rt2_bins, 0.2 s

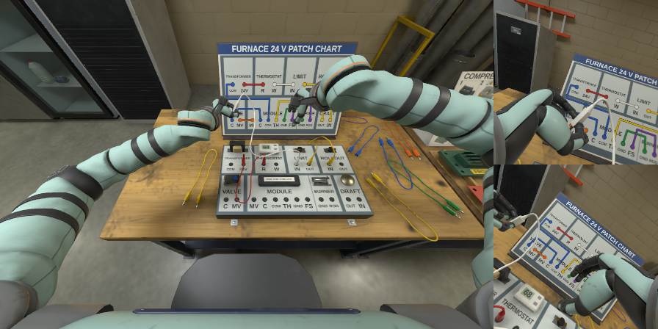R 523 -141 258, 13 17 -98, 99 -3 13, 42, tips 13 12 105, 20 66 105, 6 67 105. L 583 32 236, 44 -76 -47, -86 -50 0, 3, tips 15 -27 91, 15 -48 92, 5 -38 52. Base. Head 0 49. Camera 119 -1 572, 58 0 -81, 0 -100 0

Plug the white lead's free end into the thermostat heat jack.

0 137 149 153 137 133 128 122 128 128 128 128 128 128 128 128 128 128 128 128 128 128 128 255 128 128 128 128 128 128 128 128 128 128 128 128 128 128
